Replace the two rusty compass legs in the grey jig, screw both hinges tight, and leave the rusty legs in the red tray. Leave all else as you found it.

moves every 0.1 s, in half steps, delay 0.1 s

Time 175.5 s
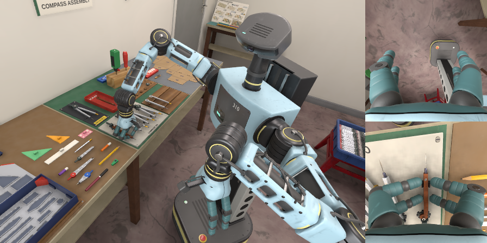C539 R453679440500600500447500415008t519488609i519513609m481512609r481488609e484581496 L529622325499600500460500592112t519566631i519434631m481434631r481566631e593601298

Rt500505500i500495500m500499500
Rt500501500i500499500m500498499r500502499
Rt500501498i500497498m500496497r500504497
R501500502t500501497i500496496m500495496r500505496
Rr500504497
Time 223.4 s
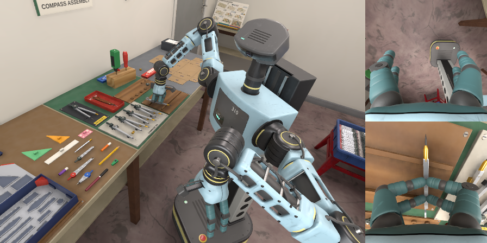C539 R484676513498600500476500403000t519493609i519507609m481507609r481492609e541572533 L529626325499600500460500592112t519566631i519434631m481434631r481566631e592605298

R502490499
R502490499
R503492501
hold
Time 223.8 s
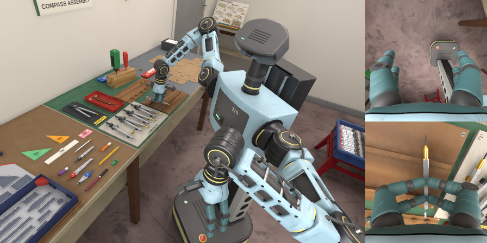C539 R484674513498600500476500403000t519493609i519507609m481507609r481492609e541571533 L529626325499600500460500592112t519566631i519434631m481434631r481566631e592605298

hold
hold
R502496503504500500500
R504492507508502497500i500495496r500505497
R508492512514506496500m500495496
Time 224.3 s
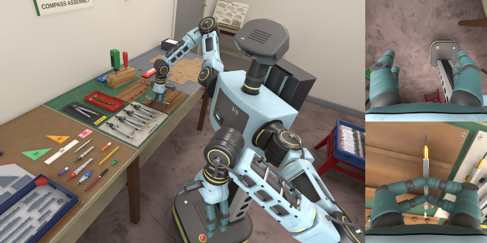C539 R484674513498600502476501403000t519493609i519507609m481507609r481492609e541571533 L529626325499600500460500592112t519566631i519434631m481434631r481566631e592605298

R511492517520508494500t500503498
R515496524527512490500r500504497
R516496528531514489500
R518498531535516487500m500495497
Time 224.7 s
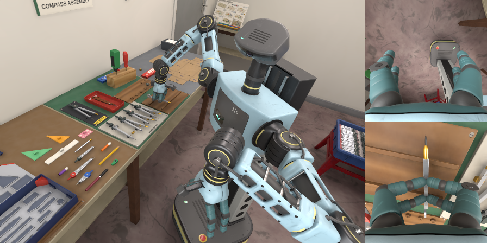C539 R486673517503599515471516406000t519493609i519507609m481507609r481492609e538569531 L529626325499600500460500592112t519566631i519434631m481434631r481566631e592605298

R518500531536516489500
R518502531535514487500
R515506531535514487500
R514508529533514488500
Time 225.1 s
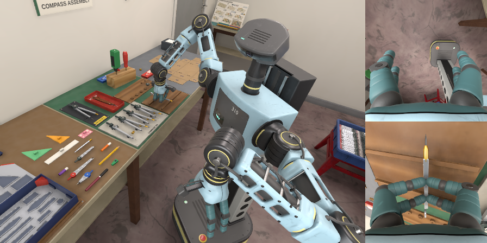C539 R489673523513593534465536414000t519493609i519507609m481507609r481492609e531569529 L529626325499600500460500592112t519566631i519434631m481434631r481566631e592605298

R515510526530512490500e451512494
R510510520522510493500
R509508513514506496500
R505508508508504497500
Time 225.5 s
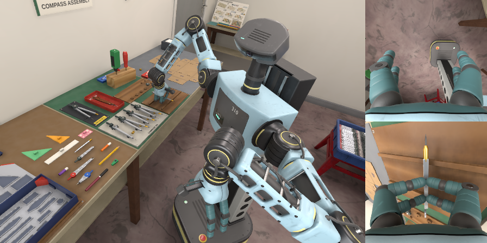C539 R491675527520587546461550422000t519493609i519507609m481507609r481492609e524571528 L529626325499600500460500592112t519566631i519434631m481434631r481566631e592605298

hold
R503504501
R502502499
hold
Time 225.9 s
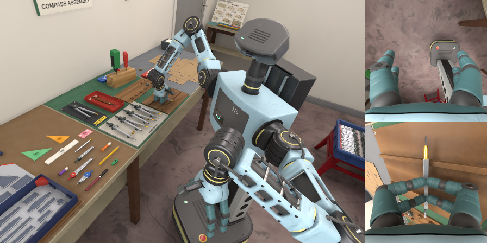C539 R491676527520586547461551424000t519493609i519507609m481507609r481492609e523571529 L529626325499600500460500592112t519566631i519434631m481434631r481566631e592605298

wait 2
R501500497t500502499i500498498m500497498r500502499
R498500494t500499500i500500499m500500499r500500501
R496500491t500498500i500502500m500502500r500498500
R496500491t500496500i500504500m500504500r500496500
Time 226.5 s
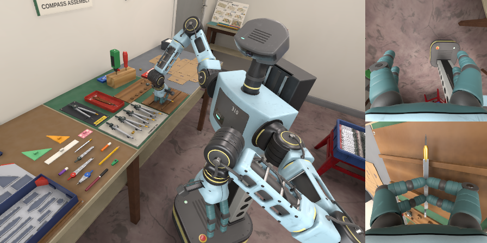C539 R491676527520586547461551424000t519492609i519508609m481507609r481492609e522572529 L529626325499600500460500592112t519566631i519434631m481434631r481566631e592605298

R496500491
R496498491
R497496492
R500492496
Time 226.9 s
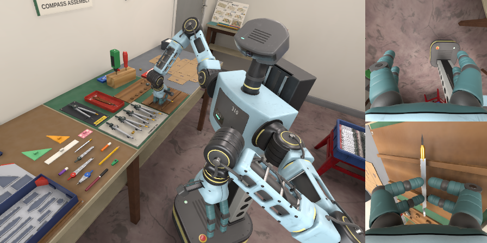C539 R490676525520586547461551423006t519489609i519511609m481511609r481489609e521573529 L529626325499600500460500592112t519566631i519434631m481434631r481566631e592605298

R501488497
R502484499498500501500
R506482498492500505500
R509482499484500508500
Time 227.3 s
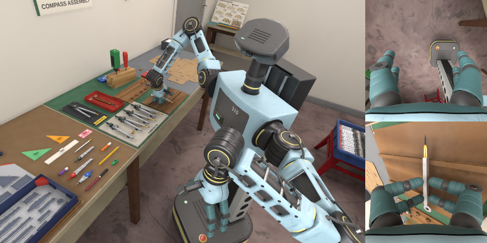C539 R489674524520586547461551423007t519489609i519511609m481511609r481488609e523571529 L529626325499600500460500592112t519566631i519434631m481434631r481566631e592605298

R514482500473500513500
R516484499464502514500
R519486500459502517500
R519488500457502518500
